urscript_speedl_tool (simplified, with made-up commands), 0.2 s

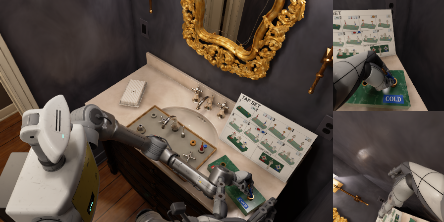R 182 600 287, 50 13 85, 86 3 -51, 104, tips 9 -10 133, 25 112 135, 7 113 135, -11 113 131. L 385 1199 574, 42 84 -34, -63 0 -77, 0, tips 16 -38 134, 18 -61 135, 7 -47 73, -10 -44 65. Base. Camera 1288, 0 74 67, 100 1 0

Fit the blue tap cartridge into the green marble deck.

right: speedl(in_tool([0.000, -0.001, 0.001, 0.00, 0.00, 0.00]), a=5)
right: rq_move(0)
right: set_thumb([0.000, 0.000, 0.000])
right: set_index([0.000, 0.000, 0.000])
right: set_middle([0.000, 0.000, 0.000])
right: set_ring([0.000, 0.000, 0.000])
left: speedl(in_tool([0.008, 0.000, 0.002, 0.02, -0.33, 0.01]), a=5)
left: rq_move(255)
left: set_thumb([0.000, 0.000, 0.000])
left: set_index([0.000, 0.000, 0.000])
left: set_middle([0.000, 0.000, -0.009])
left: set_ring([0.000, -0.003, -0.005])
set_base([0.000, 0.000, 0.00])
